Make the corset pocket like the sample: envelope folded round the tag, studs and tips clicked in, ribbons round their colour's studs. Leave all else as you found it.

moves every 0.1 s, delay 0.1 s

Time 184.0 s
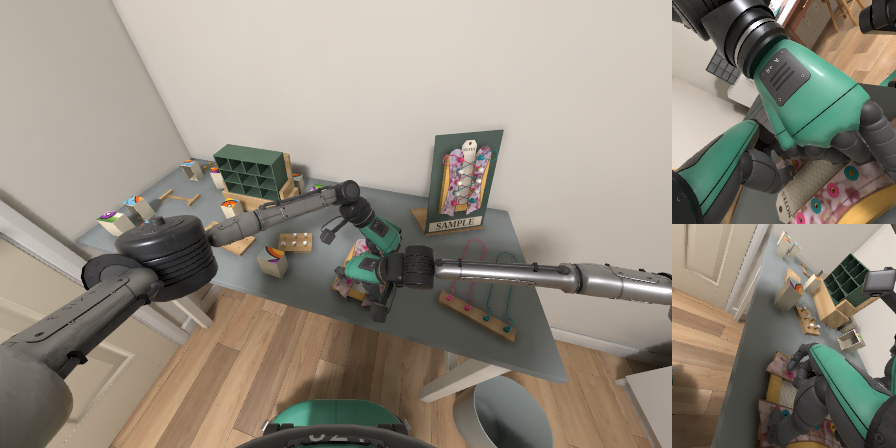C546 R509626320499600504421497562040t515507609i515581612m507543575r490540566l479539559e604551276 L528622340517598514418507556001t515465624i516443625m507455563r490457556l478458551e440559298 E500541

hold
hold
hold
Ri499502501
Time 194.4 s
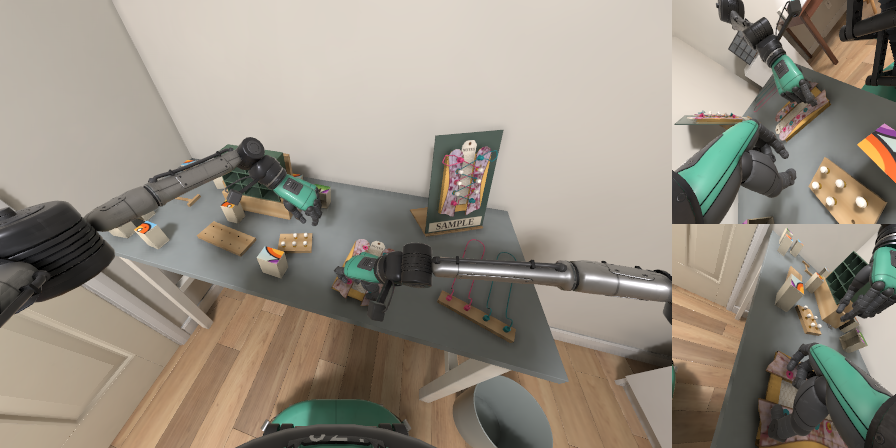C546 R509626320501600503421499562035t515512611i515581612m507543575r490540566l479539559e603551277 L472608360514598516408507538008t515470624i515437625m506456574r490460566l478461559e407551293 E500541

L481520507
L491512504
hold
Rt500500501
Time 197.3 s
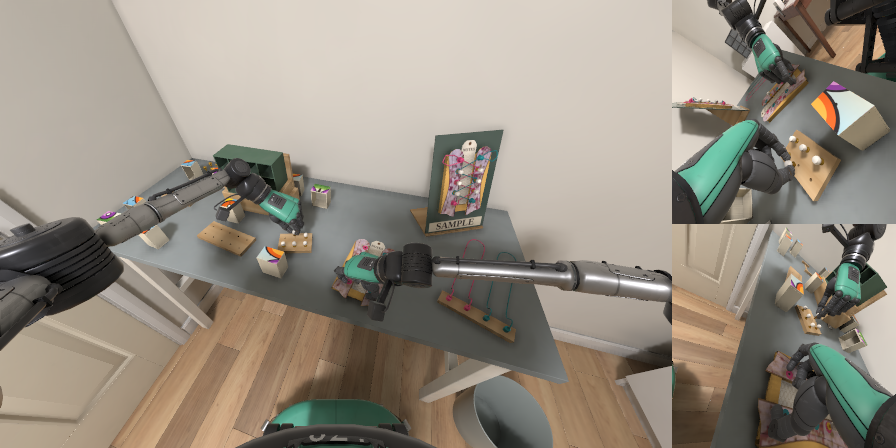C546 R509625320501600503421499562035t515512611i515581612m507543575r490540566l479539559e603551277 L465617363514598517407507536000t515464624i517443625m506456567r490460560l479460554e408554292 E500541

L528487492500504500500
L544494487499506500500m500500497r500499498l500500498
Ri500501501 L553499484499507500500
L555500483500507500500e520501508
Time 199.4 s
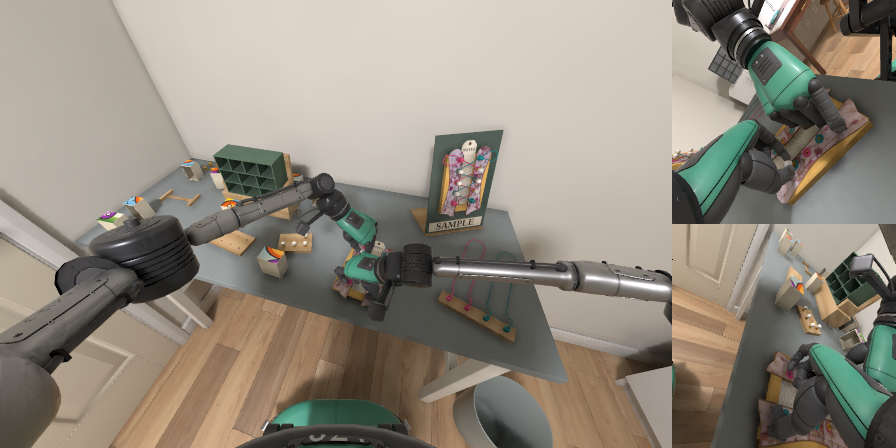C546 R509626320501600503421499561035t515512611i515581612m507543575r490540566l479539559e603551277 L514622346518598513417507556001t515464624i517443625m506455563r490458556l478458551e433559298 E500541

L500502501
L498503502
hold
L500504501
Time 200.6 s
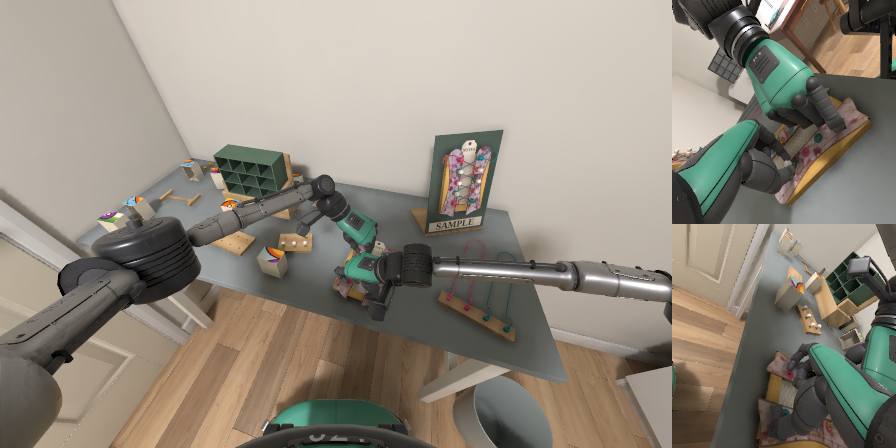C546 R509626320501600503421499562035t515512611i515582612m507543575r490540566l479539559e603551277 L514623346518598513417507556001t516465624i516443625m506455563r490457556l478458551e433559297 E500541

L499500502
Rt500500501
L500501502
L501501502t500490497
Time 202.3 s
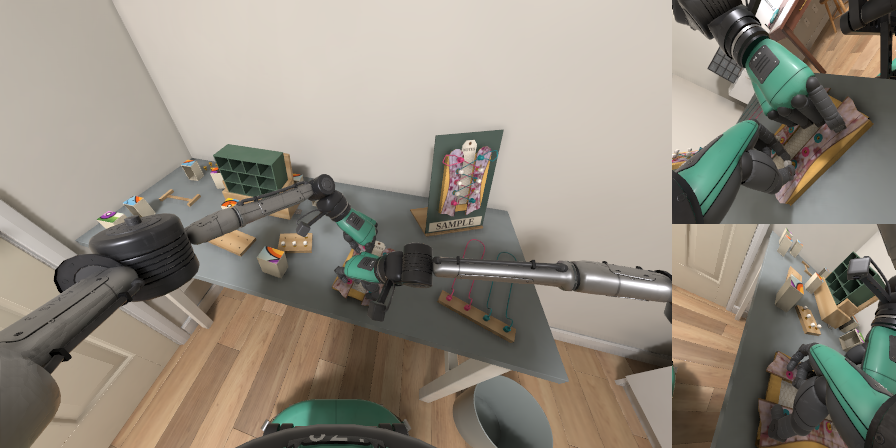C546 R509625320501600503421499562035t515512611i515581612m507543575r490540566l479539559e603551277 L514623346518598513417507556001t516465624i516443625m506455563r490457556l478458551e433558298 E500541

Rt500501501i500499501
L501501501
hold
L500500501
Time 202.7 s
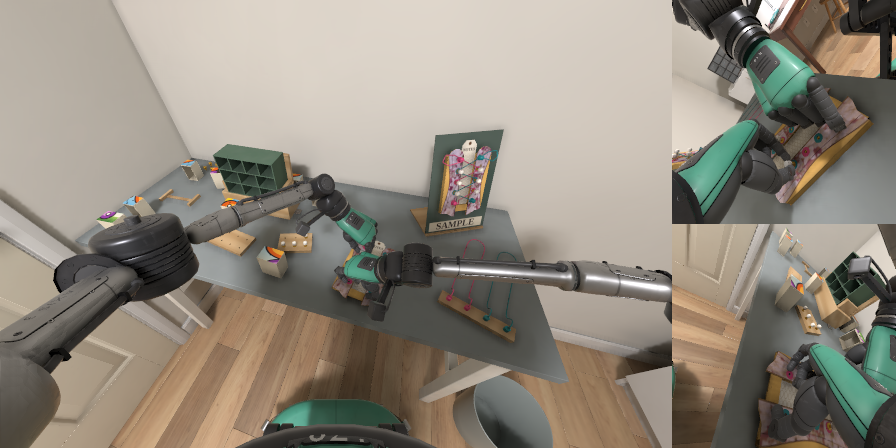C546 R509625320501600503421499562035t515512611i515581612m507543575r490540566l479539559e603551276 L514622346518598513417507556001t516465624i516443625m506455563r490457556l478458551e433558298 E500541

hold
hold
Lt499490497
Rt501501501
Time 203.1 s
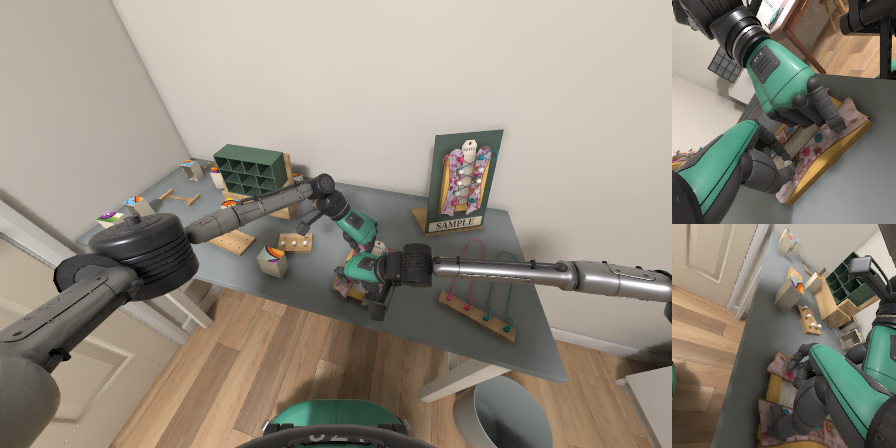C546 R509625320501600503421499561035t515512611i515581612m507543575r490540566l479539559e603551276 L514622346518598513417507556001t516465624i516443625m506455563r490457556l478458551e433558298 E500541

L501502500t500495499i501505499
L501504500t501500500i500499500
L501504501t501501500
Ri501500501 L501504501t501502500i500498500
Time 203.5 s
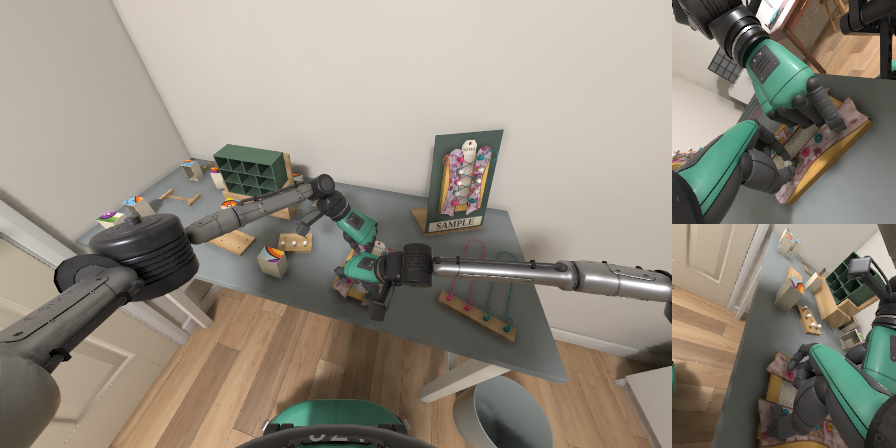C546 R509625320501600503421499561035t515512611i515581612m507543575r490540566l479539559e603551277 L514623346518598513417507556003t516466624i516442625m506455563r490457556l478458551e433558298 E500541

Lt500502500i500498500
hold
hold
Ri500499501 Li499498500m500500502r500501502l500501501
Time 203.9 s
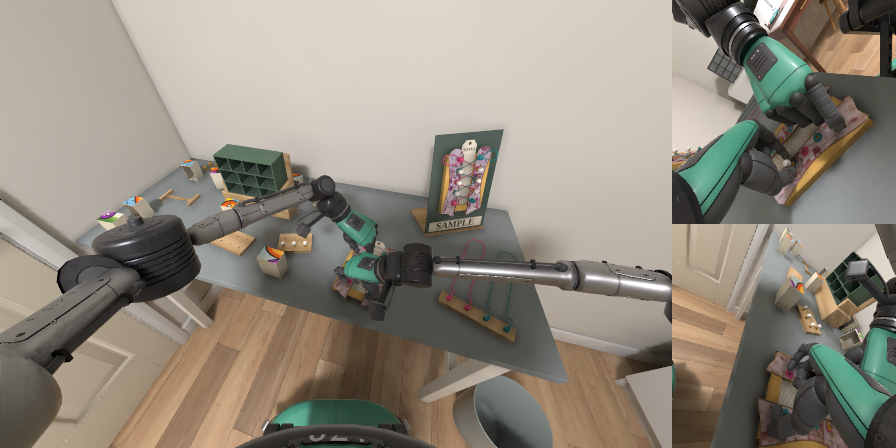C546 R509625320501600503421499561035t515513611i515582612m507543575r490540566l479539559e603551276 L514623346518598513417507556006t516468624i516440625m506455563r490457556l478458551e433559298 E500541

Lt499501500i499498500m500500504r500502506l501502505
Li499498500m500501505r500501505l500501504
L500498500m500501507r500501503l500501503
L500494500r500502504l500500502
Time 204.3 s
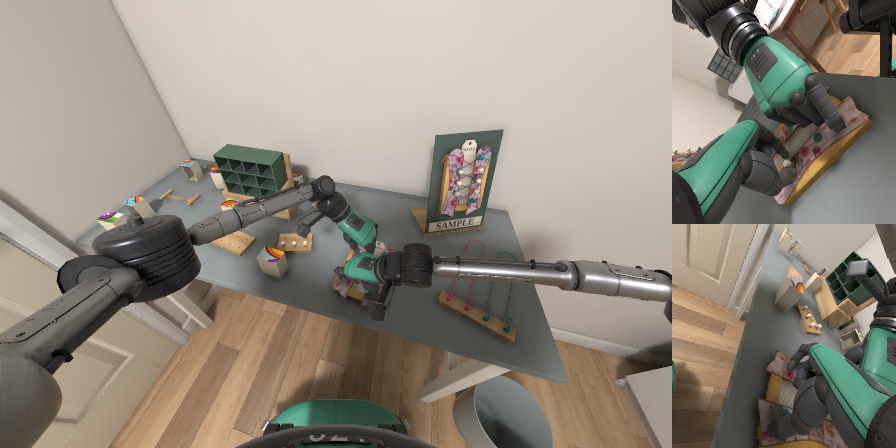C546 R509625320501600503421499561035t515512611i515582612m507543575r490540566l479539559e603551277 L514623346518598513417507556007t516469624i515437625m506456568r490459561l478460555e433558298 E500541

L500490501497501503500m500500505
Rt500500501 L501488502492502508500m500500502l501500502
L502490502492501508500m500500502r500500502
Lr500499501l500500502
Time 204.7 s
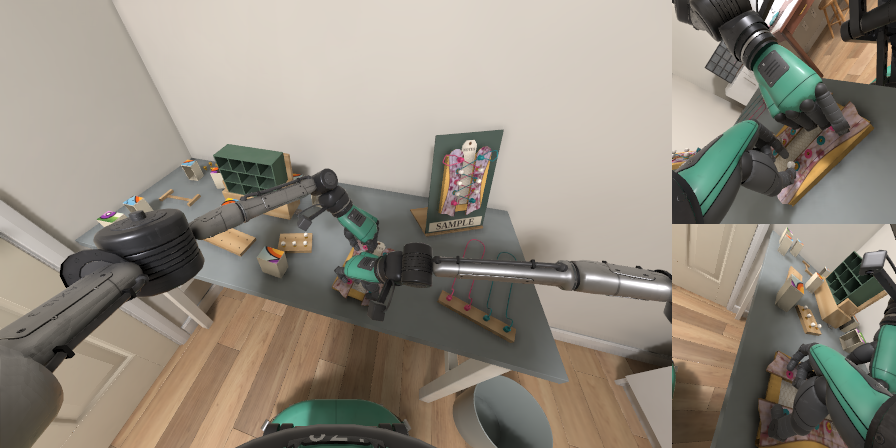C546 R509625320501600503421499561035t515512611i515581612m507543575r490540566l479539559e603551277 L514619346511599506418506557007t515469624i515437625m507456573r490461565l478460557e439555300 E500541

L500500501499500501500r500499501l500500502
hold
hold
hold
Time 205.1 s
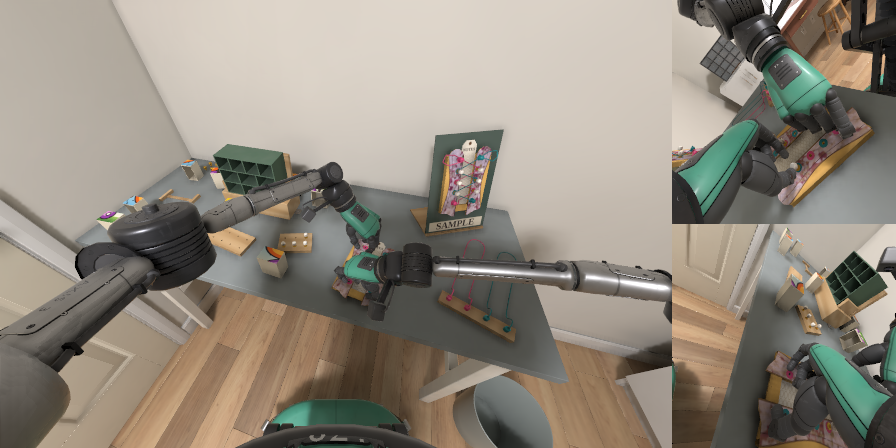C546 R509625320501600503421499561035t515512611i515581612m507543575r490540566l479539559e603551277 L514619346509599505418505557007t515469624i515437625m507456574r490460566l478460559e440554300 E500541

Lt500496500i501504500
L500501500
Lt499496500i500504500
L500502501t500496500i500504500
L500503501t500496500i500504500
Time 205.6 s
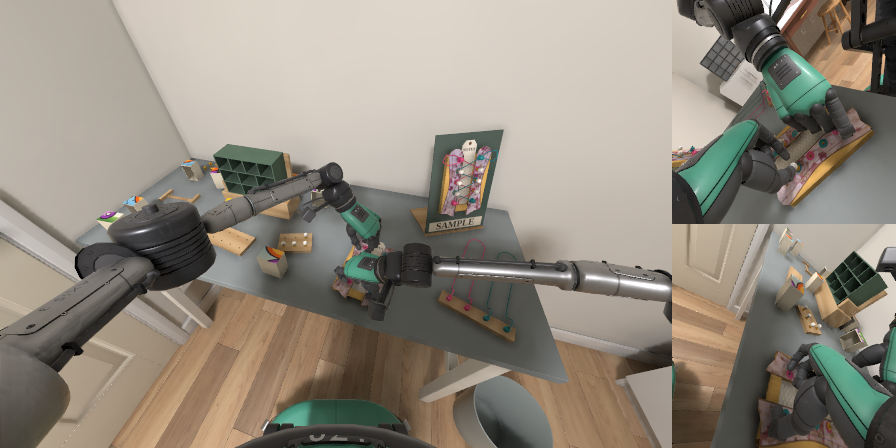C546 R509625320501600503421499561035t515512611i515581612m507543575r490540566l479539559e603551277 L514619346509599505418505557001t515465624i516441625m507456574r490460566l478460559e440555300 E500541

L500504501t500496500i500505500
L500506501t500496500i501505500
L500507501t500496500i501505500
L501508500t500499500i500501500
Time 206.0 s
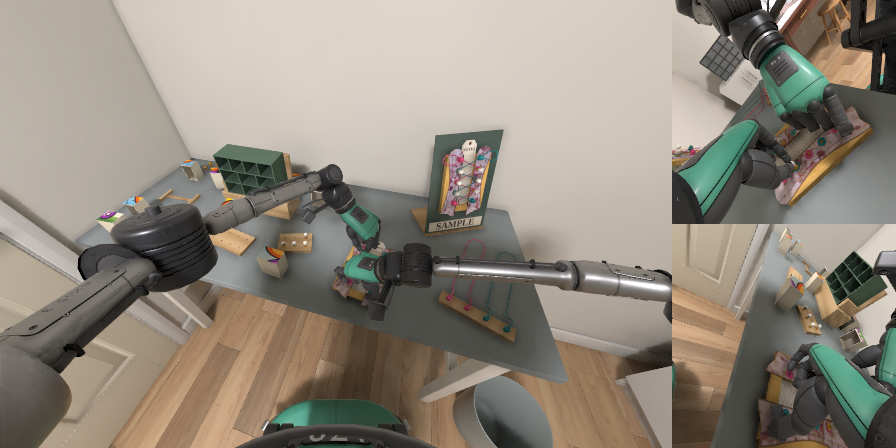C546 R509626320501600503421499562035t515512611i515581612m507543575r490540566l479539559e603551277 L514620347509599505418505556000t515460624i516446626m507456574r490460566l478460559e441555299 E500541

R502508499499500500500 L500511500t501494498i501507497m500500499r500500499l501500499
Li501507497m500500497r500500498l501500498
Lr500500497
Lt501493497i501508497m500500497r500500497l500500498
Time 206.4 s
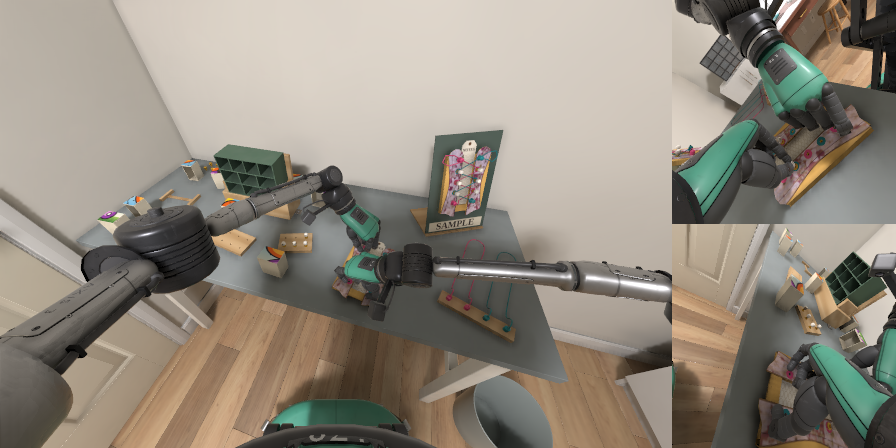C546 R509626321501600503421499562035t515512611i515582612m507543575r490540566l479539559e603551277 L514621347510599505418505557000t515460624i516447625m507456572r490460564l479460558e441556300 E500541

Lt501492497i502510497m500500497l500500498
R502507499t501503497i501496497 Lt501491497r500500498
R502501500t502508496i502491496 L500505500t501496499i501505498m499500500r500499500
R502492501t502512496i502488497 L500502500t500503500i499496499m500500503r500500502l500500502
R501481502t501511498i501490499 L500498501t500509501i498490500m500500505
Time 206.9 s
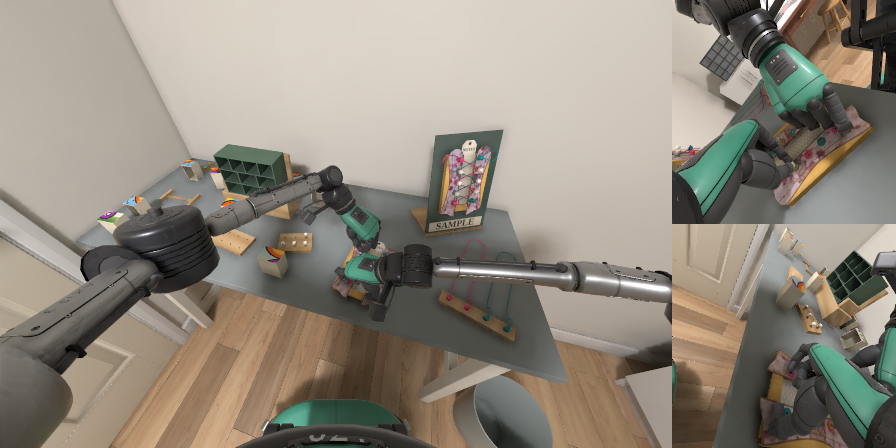C546 R510625320502600502421500562026t516518608i516575609m507543575r490540566l479539559e604550276 L514621346509599505418505556000t515460624i517448625m506456569r490460562l479460556e441555299 E500541

R501475501t501509499 L499493501t500509500i498489500m500500502r500500502
R505474499500501500500t501506500i501494500 L492490503500499499500t500509501m500500502r500500502l500500502
R512476497500502500500t501504500i501495500 L481489506501497499500t500503500i499497500r500500502
R529484495501504499500t500500499i501495498m500500499 L465490512502494498500i500499500e467495499
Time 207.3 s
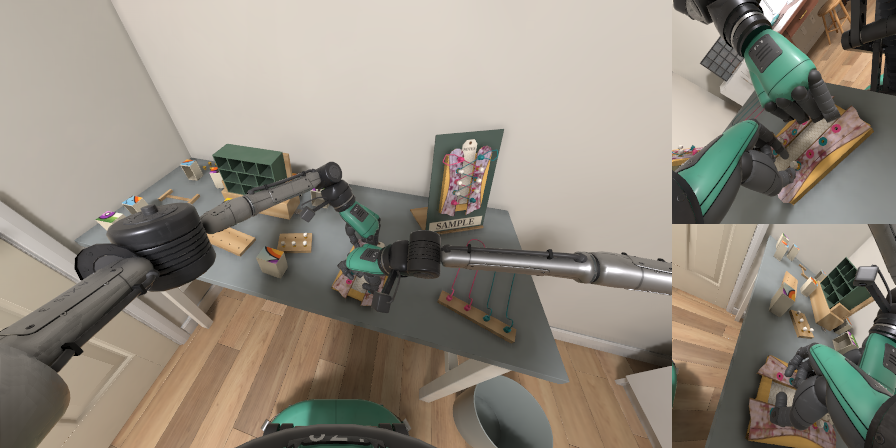C546 R511615319501600502422500562010t517529607i517565608m507543575r490540566l479539559e607545273 L512618347510599505417505556009t515470624i515437625m506456573r490460565l478460559e436554299 E500541

R546491493502506499500t501510495i503486493m500500497r500501498l500501498 L452491518503492497500t500499500e459494496
R556496491502507499500t500499500i499500500m499500500r500500501l500500501 L445492521503491497500e458496493
R559498490502508499500t501503499i500498500m499500500r499500500l501500500 L445493520504491497500e462498492
R559499490501508499500t499497502i498507503m500500501r500500501l500500501 L447494520504492498500
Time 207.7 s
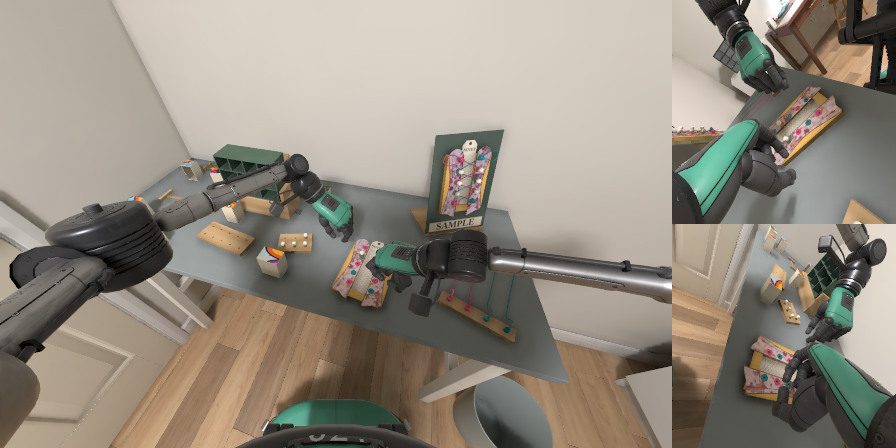C546 R531611316503600505428498569003t518533605i519558606m506543573r490540565l479539559e619539254 L492614355513599511411506546008t515470624i515437625m506456574r490460566l478460559e419552296 E500541

R559500490501508499500 L451495519503492498500
R559501490502507499500 L464502513502494499500
R559503490502507499500t500499501 L479506507502497499500
R558505490501508499500 L492505503501499500500
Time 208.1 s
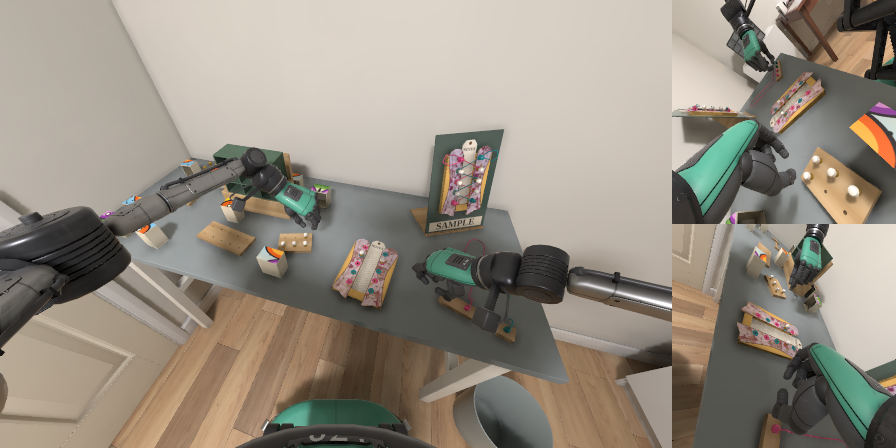C546 R556611312504600508436497577006t517532606i518563607m506543574r490540566l479539559e624532231 L474613362514598516407507537008t515470624i515437625m506456574r490460566l478460559e411553293 E500541

R554507491501508499500
R539511493501505499500
R523513496e500499490
R510508499500501500500
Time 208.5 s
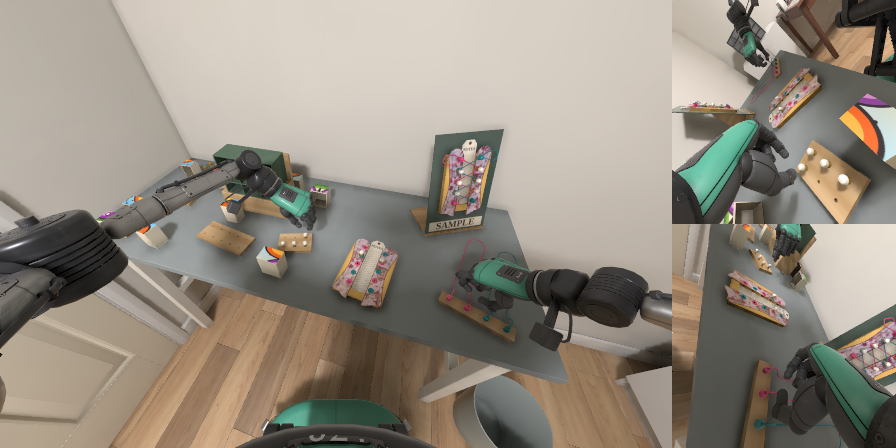C546 R576615309506599509443496582007t517531607i518563607m506543574r490540566l479539559e624528221 L472614363514598517407507537008t515470624i515437625m506456574r490460566l478460559e411553293 E500541

R503502500
hold
hold
R500500500
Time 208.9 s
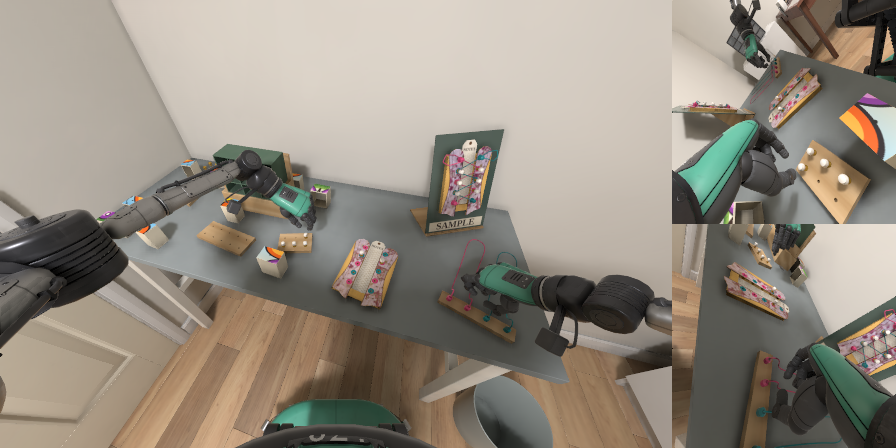C546 R577617309506599509444496583007t517531607i518563607m506543574r490540566l479539559e624528221 L473614363514598517407507537008t515470624i515437625m506456574r490460566l478460559e411553293 E500541

hold
hold
L499500499
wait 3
L500511501
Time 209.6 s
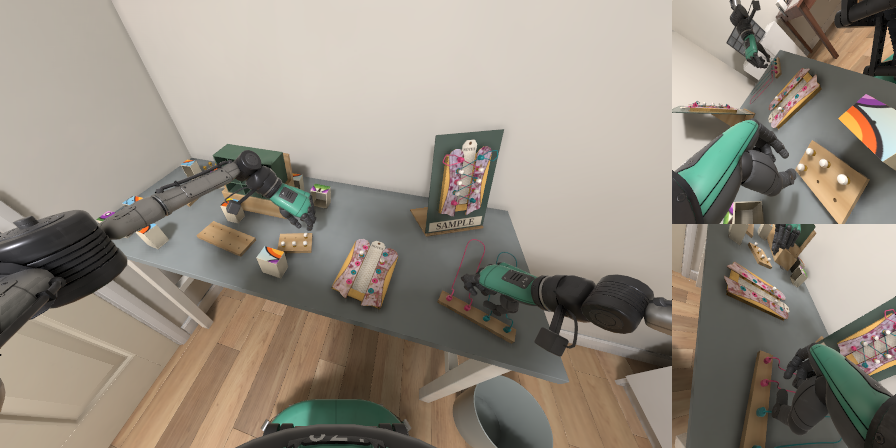C546 R577617309506599509444496583007t517531607i518563607m506543574r490540566l479539559e624528221 L472614362514598517407507537008t515470624i515437625m506456574r490460566l478460559e411553293 E500541

L500521501
L500521500
L500514500
L500508500
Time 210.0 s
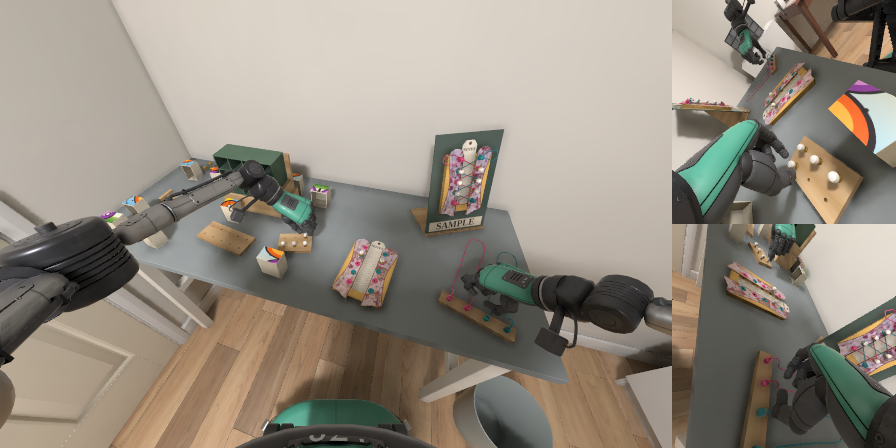C546 R577617309506599509444496583007t517531607i518563607m506543574r490540566l479539559e624528221 L472622363514598517407507537008t515470624i515437625m506456574r490460566l478460559e414556293 E500541

hold
hold
hold
Lt500495500i500504500
hold
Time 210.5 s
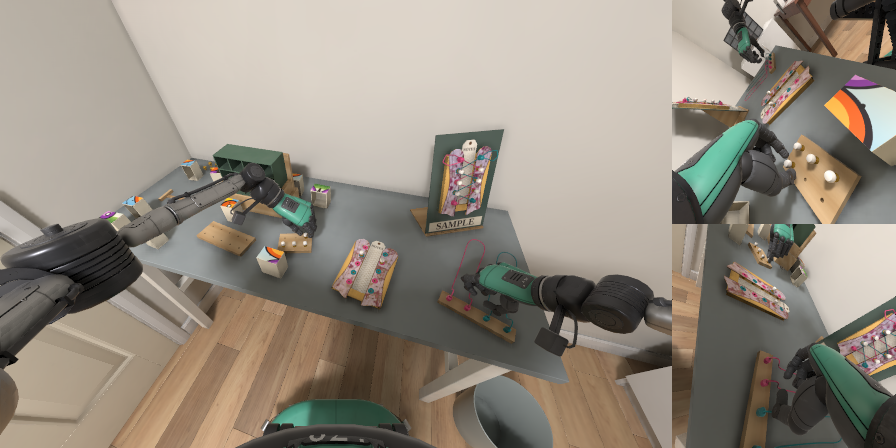C546 R577617309506599509444496583007t517531607i518563607m506543574r490540566l479539559e624528221 L472623363514598517407507537007t515468624i515437625m506456574r490460566l478460559e414557293 E500541

L500499500t500495500i500504500
Lt500495500i500504500
Lt500498500i500501500
Lt501495498i501505498m500500499r500500499l501500499
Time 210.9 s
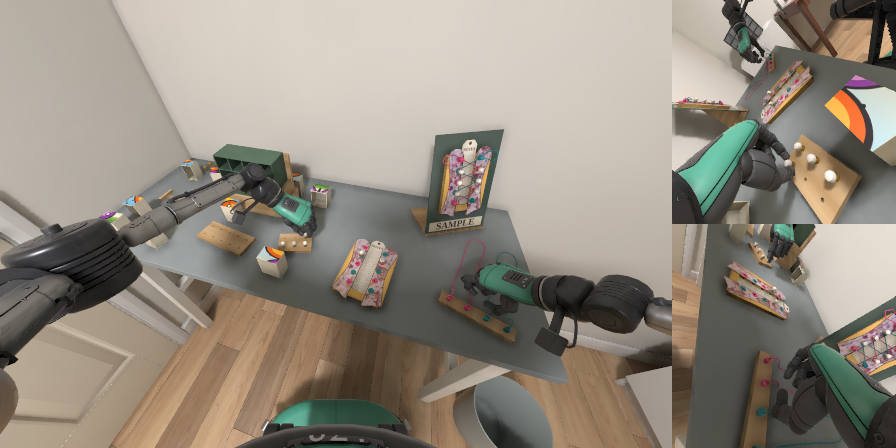C546 R577617309506599509444496583007t517531607i518563607m506543574r490540566l479539559e624528221 L472622363514598517407507537002t515465625i516440626m506456574r490460566l478460559e414557293 E500541

Lt501492497i501508497m500500497r500500497l501500497
hold
Lt500491498i501508498m500500497r500500497l501500497
Li501509498m500500497r500500497
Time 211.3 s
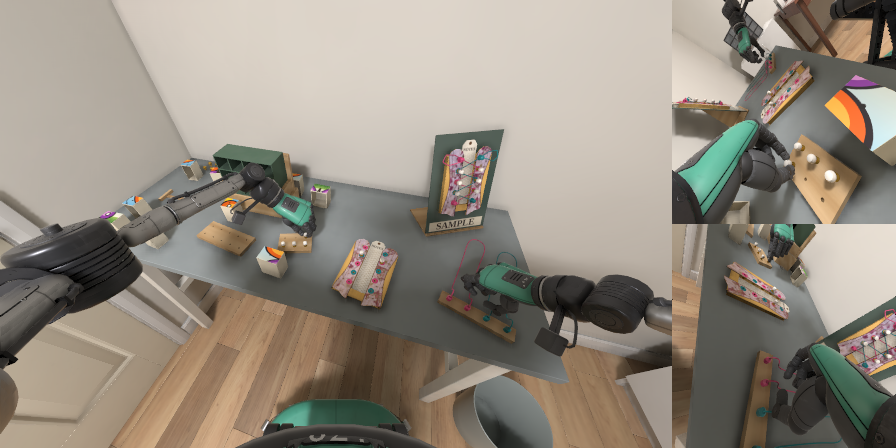C546 R577617309506599509444496583007t517531607i518563607m506543574r490540566l479539559e624528221 L472623363514598517407507537000t515464624i516441625m507456571r490460563l479460556e414557293 E500541

L500495500t501491497m500500497r500500497l500500498
L499486500m500500497r500500497l500500498
L503480498t501491497m500500497r500500497l500500498e492489501
L509479494i502510496m500500497l500499498
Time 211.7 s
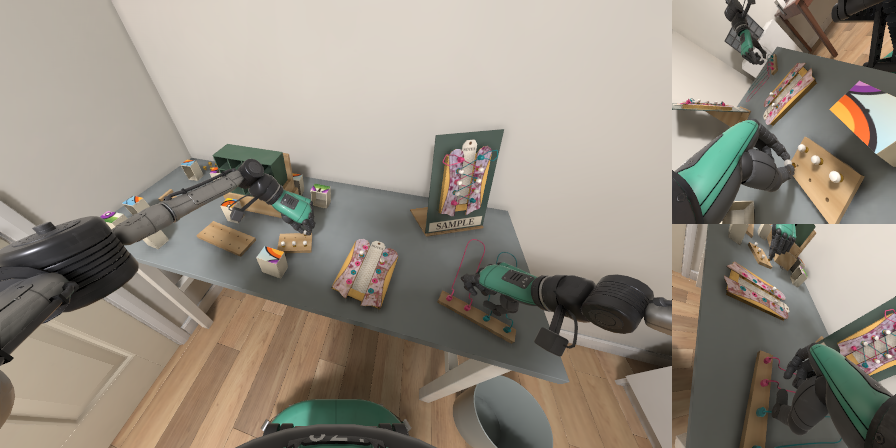C546 R577617309506599509444496583007t517531607i518563607m506543574r490540566l479539559e624528221 L473618363514598517407507537000t515463624i516441626m507456567r491460559l479460554e412554293 E500541

L522484486500501500500t501491497m500500497r500499498l500499498
L538492476500502500500m500500497
L548498470500503500500t501490497m500499498l500499499
L552500468500503499500r499499499l500499499e508502503
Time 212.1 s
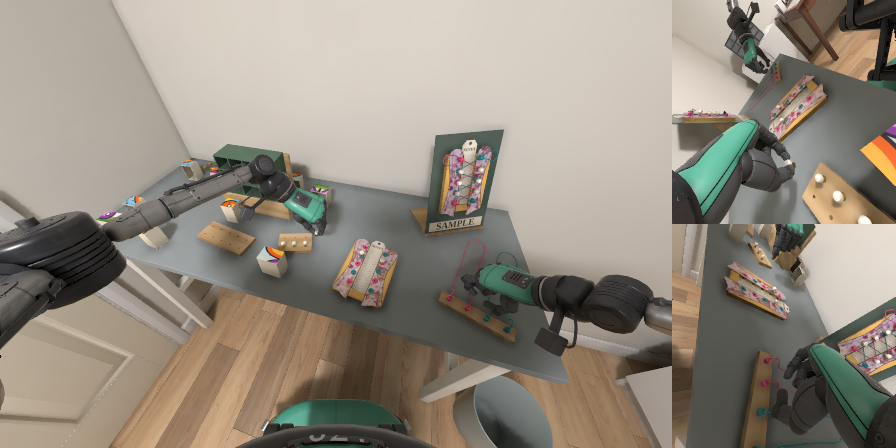C546 R577617309506599509444496583007t517531607i518563607m506543574r490540566l479539559e624528221 L487613354514598517408506539000t515463624i516442625m507455563r491459557l479459552e411554293 E500541

L552502468499503499500i501510497
L550505469500503500500t501489496i501511496m500500499r499498499
L540511474500503500500
L525516484
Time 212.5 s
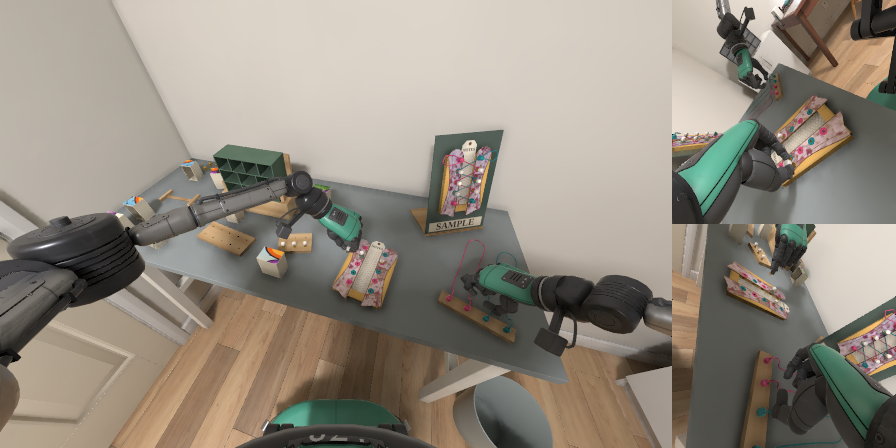C546 R577617309506599509444496583007t517531607i518563607m506543574r490540566l479539559e624528221 L507616341515598516410507543000t515463624i516441625m507455563r490458556l478458551e417556295 E500541

L512515492
L504508497
hold
hold
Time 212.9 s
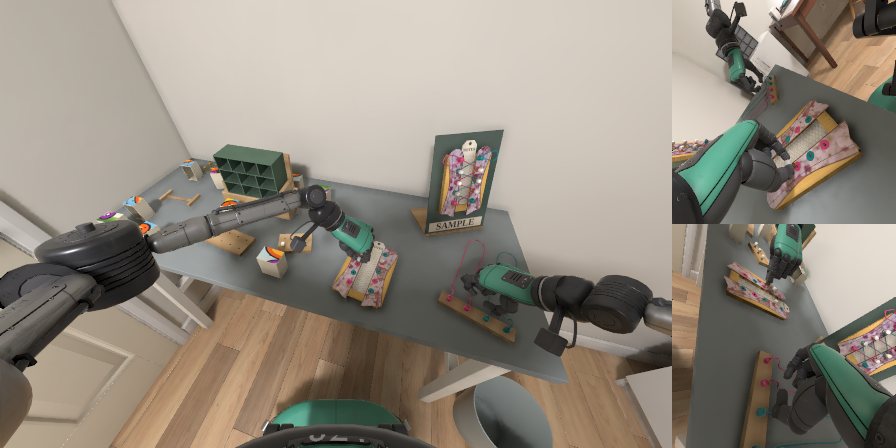C546 R577617309506599509444496583007t517531607i518563607m506543574r490540566l479539559e624528221 L511620339515598516410507543000t515463624i516442625m507455562r490457556l478458551e420558294 E500541

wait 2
L499501499
L499502499
L500503499
L502504500
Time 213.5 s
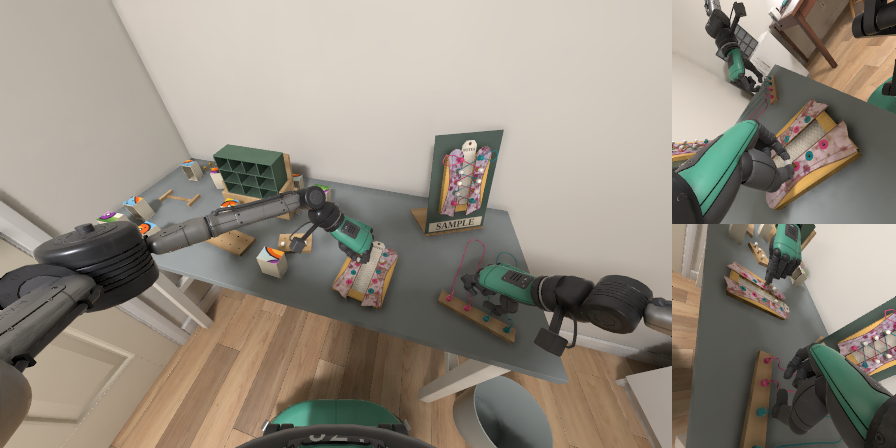C546 R577617309506599509444496583007t517531607i518563607m506543574r490540566l479539559e624528221 L510621339515598516410507543000t515463624i516442625m507455562r490457556l478458551e419559294 E500541

L502503501
L501502501
hold
L499501500
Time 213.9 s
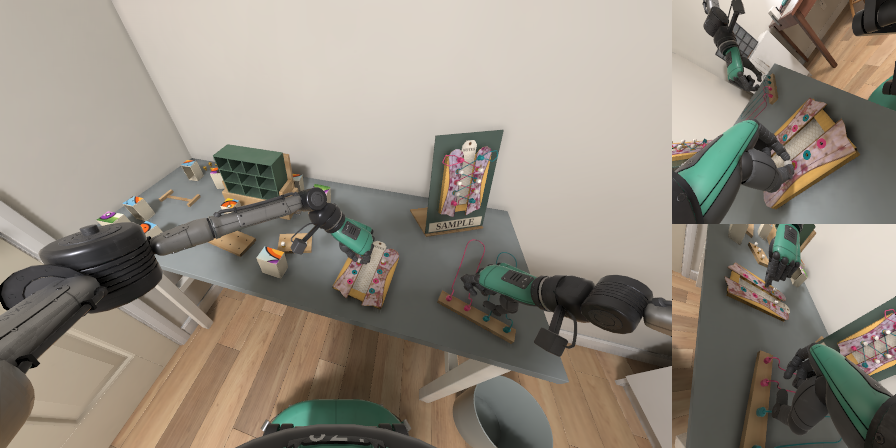C546 R577617309506599509444496583007t517531607i518563607m506543574r490540566l479539559e624528221 L511622339515598516410507543000t515463624i516442625m507455562r490457556l478458551e420559294 E500541

L499502500
hold
L500503500
L500504500
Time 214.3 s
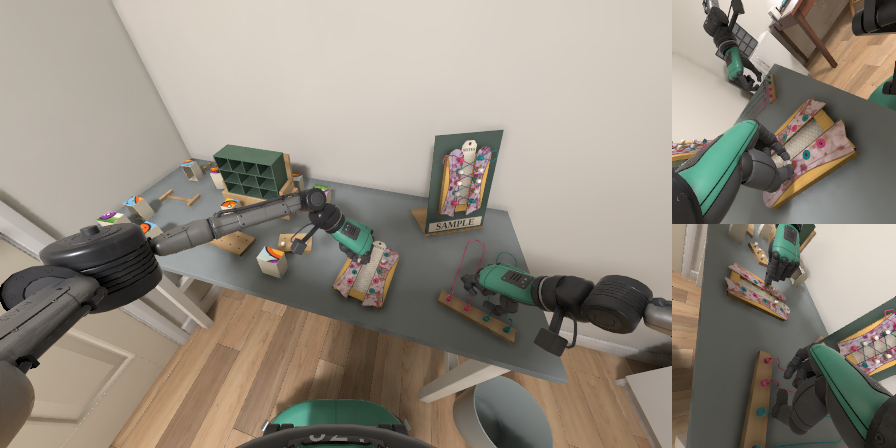C546 R577617309506599509444496583007t517531607i518563607m506543574r490540566l479539559e624528221 L511622339515598516410507543000t515463624i516442625m507455562r490457556l478458551e420559294 E500541

Lt502490497
hold
hold
L500502500
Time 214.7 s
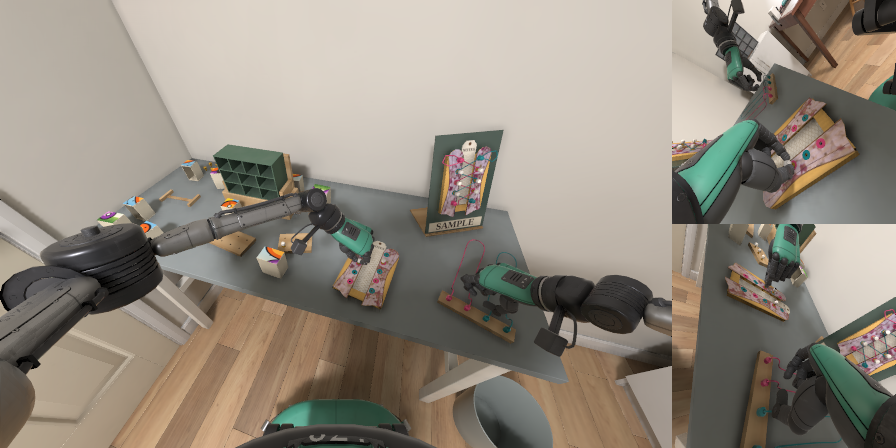C546 R577617309506599509444496583007t517531607i518563607m506543574r490540566l479539559e624528221 L511622339516598516410507543000t515463624i516442625m507455562r490457556l478458551e420560294 E500541

L500500500
L499500500e499496502
L499501501
hold
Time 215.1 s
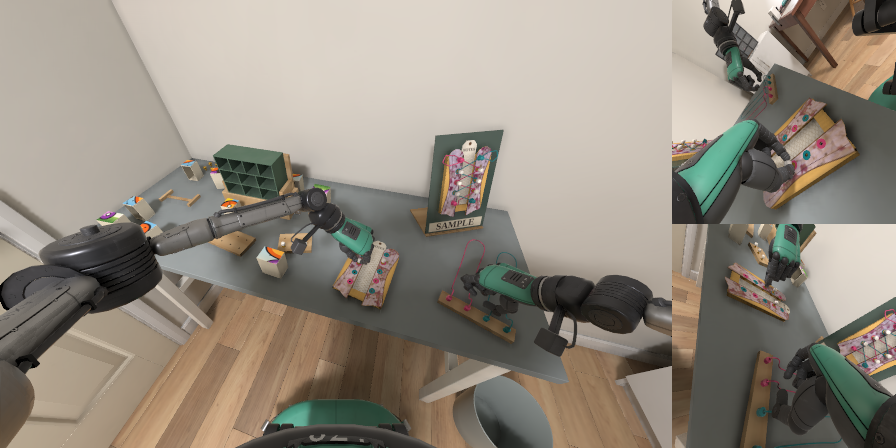C546 R577617309506599509444496583007t517531607i518563607m506543574r490540566l479539559e624528221 L511622339515598516410507543000t515463624i516442625m507455562r490457556l478458551e420558295 E500541

L501501500
hold
L501502499
L500502499
